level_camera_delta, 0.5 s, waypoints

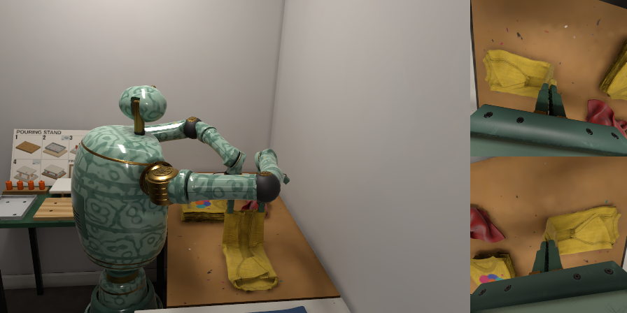R 150 693 1323, 0 100 3, 21 3 -98, 3. L 28 693 1299, -1 100 -4, -18 4 98, 4. Base. Camera 878, 2 34 94, 100 -7 0

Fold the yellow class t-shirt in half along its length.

R503493485503500501498 L502492485502500500501 B500500500
